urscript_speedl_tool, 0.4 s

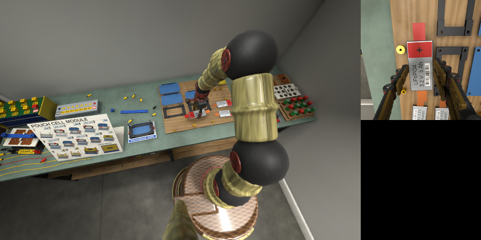R 121 841 481, 0 100 0, -24 0 97, 54. Camera 943, 0 89 45, 100 0 0

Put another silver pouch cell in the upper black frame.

speedl(in_tool([0.276, -0.001, -0.100, 0.01, -0.01, 0.02]), a=5)
rq_move(159)
